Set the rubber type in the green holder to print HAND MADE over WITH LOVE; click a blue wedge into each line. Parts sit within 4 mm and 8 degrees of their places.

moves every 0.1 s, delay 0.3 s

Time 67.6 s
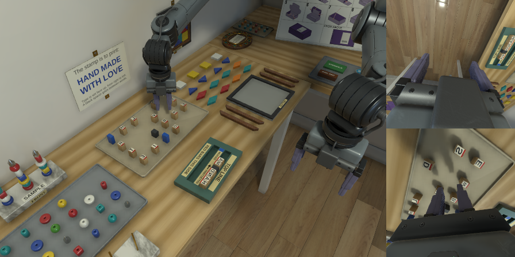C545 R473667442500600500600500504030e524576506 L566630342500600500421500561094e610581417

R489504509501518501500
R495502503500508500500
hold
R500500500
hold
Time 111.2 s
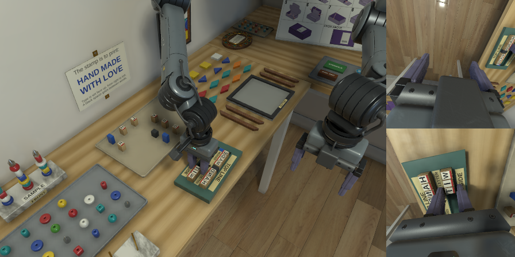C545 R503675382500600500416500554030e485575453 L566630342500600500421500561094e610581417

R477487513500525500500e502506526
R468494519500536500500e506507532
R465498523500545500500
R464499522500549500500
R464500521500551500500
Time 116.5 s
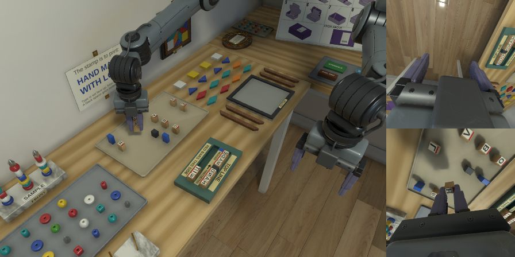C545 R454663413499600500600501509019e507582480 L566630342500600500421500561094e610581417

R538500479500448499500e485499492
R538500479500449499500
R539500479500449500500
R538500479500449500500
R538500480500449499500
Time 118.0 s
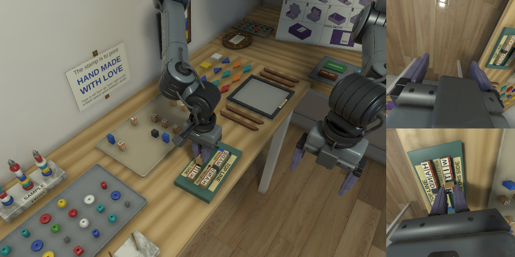C545 R505666385500600500416500554019e484577459 L566630342500600500421500561094e611581417

R500511500
R500512500
R499511499
R499510500
R499509500
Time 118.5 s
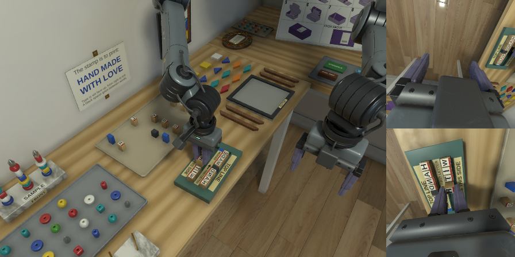C545 R505669385500600500416500554019e484577458 L566630342500600500421500561094e610581417

R500508500
R500506499
hold
R500501500
hold
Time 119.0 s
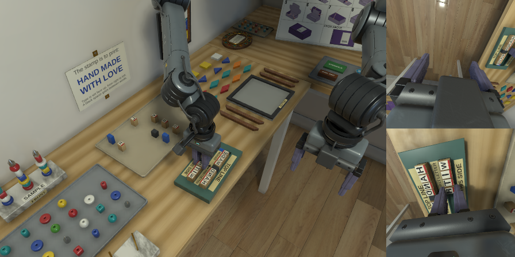C545 R505674385500600500416500554019e484576457 L566630342500600500421500561094e610581417

hold
R500500500500500500511
hold
hold
hold
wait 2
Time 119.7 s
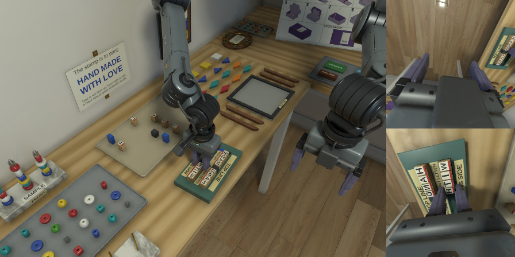C545 R505675385500600500416500554030e484576456 L566630342500600500421500561094e610581417

R500497500
R500494500
R499490501500503500500
R497487503500509500500
R491487508500520500500
R484489513500532500500e510507527
R479494518500543500500e515508533
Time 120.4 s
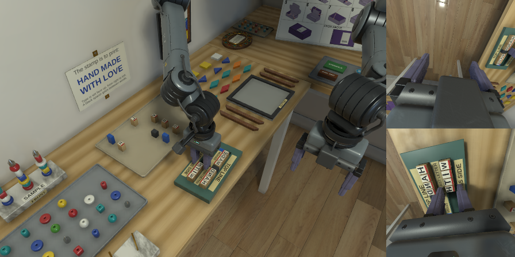C545 R505672385500600500417500556030e484576457 L566630342500600500421500561094e610581417

R477498521500550500500
R475500521500552500500
R475500520500552500500
R476500520500552500500
R476500520501552500500
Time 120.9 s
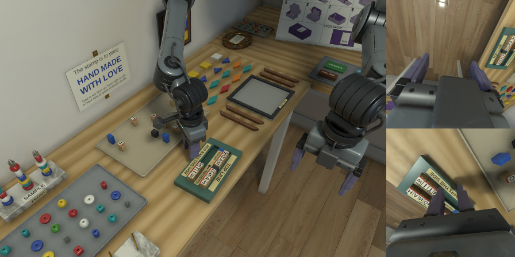C545 R496667393500600500468501595030e490580472 L566630342500600500421500561094e610581417

R476500520501551500500
R476500520500551501500
R476500520500552501500e526501511
R476500520500552501500e527501506
R477501519500552501500
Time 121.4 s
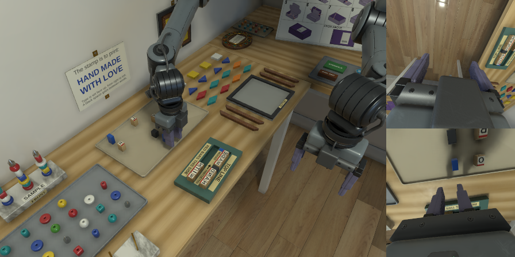C545 R482667404501600500563499578030e503581484 L566630342500600500421500561094e610581417

R478501517500551500500
R482501514500548500500
R487502511500543501500
R492503507501531501500
R495503504501519500500
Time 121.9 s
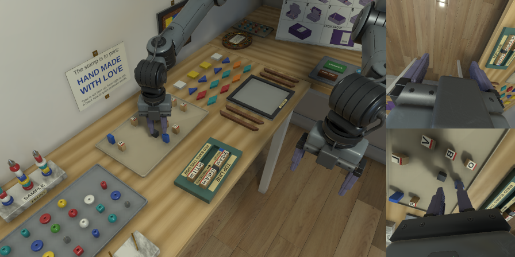C545 R470667415500600500599500490030e517582486 L566630342500600500421500561094e610581417

R497501501500509500500
hold
R500500500
hold
R500501500
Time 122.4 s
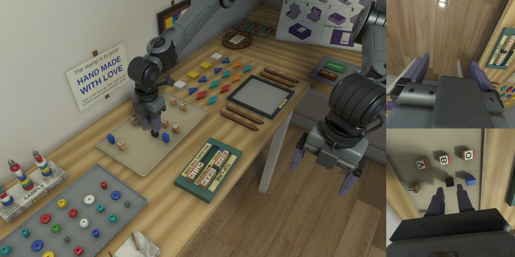C545 R465669419500600500581500441030e521582483 L566630342500600500421500561094e610581417

R500507500
R500512500
R500514500
R500513500500501500500
R500510500
R501506500
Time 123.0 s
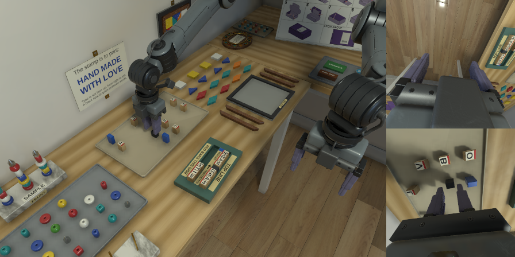C545 R465671419500600500581500442030e520582482 L566630342500600500421500561094e610581417

R500503500
R500501500
hold
R500500500500500500482
hold
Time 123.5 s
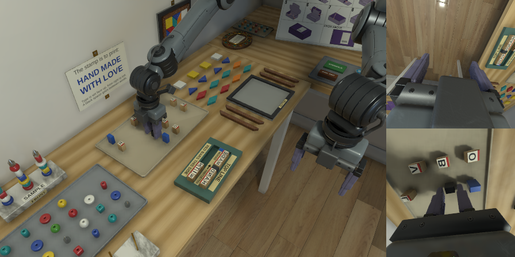C545 R465676419500600500581500441030e519582481 L566630342500600500421500561094e610581417

hold
hold
hold
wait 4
R500500500500500500492
hold
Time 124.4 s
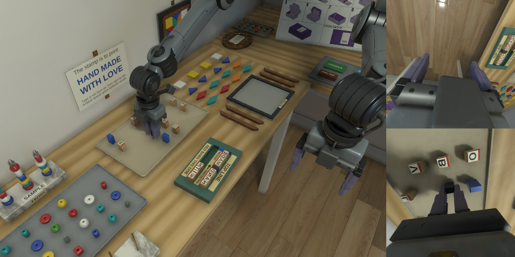C545 R465676419500600500581500441019e519582481 L566630342500600500421500561094e610581417

hold
R500497500
R500494500500499500500
R501489500500498500500
R501483499500494500500
R506479496500483500500
R511479492500471500500
R519484487500460500500
R524490483500451500500
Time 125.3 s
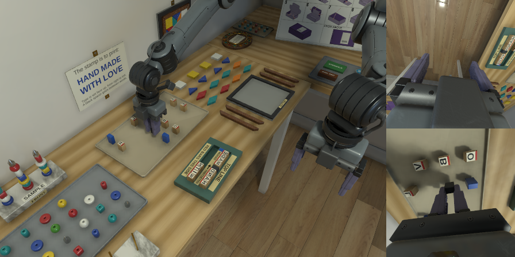C545 R466671419500600500583500445019e520582483 L566630342500600500421500561094e610581417

R526495481500447500500
R527498480500447499500
R528500480500447499500
R527500480500447499500
R527500481500447499500
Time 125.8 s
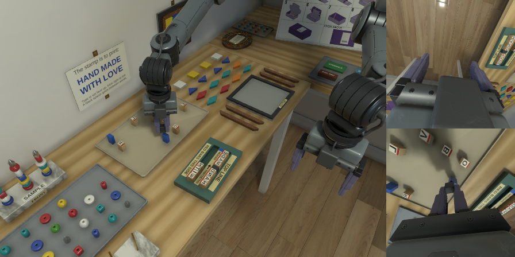C545 R476664411499600500598501520019e514581488 L566630342500600500421500561094e610581417

R527500480500447499500
R527501480500447500500
R527500480500448500500
R526501481500448499500e482497474
R524502482500448499500
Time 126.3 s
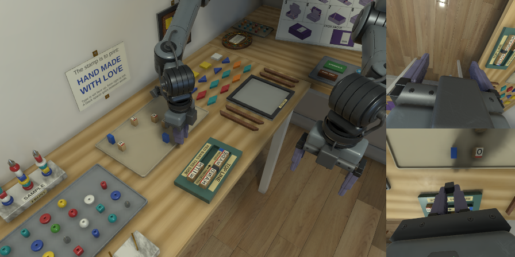C545 R491664400500600500534500594019e501581483 L566630342500600500421500561094e610581417

R521503485500450499500
R515504489500455500500
R509505494500468500500
R504504498500481499500
R502502499500491499500
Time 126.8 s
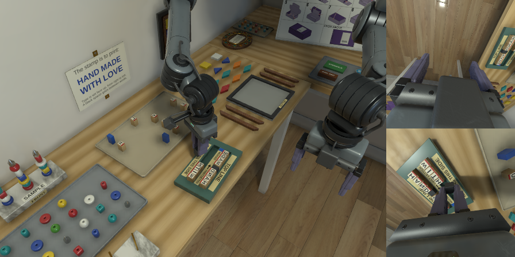C545 R505665390500600500439500580019e489579468 L566630342500600500421500561094e611581417

R500501500500497500500
hold
R500500500
R500501499
R500506499
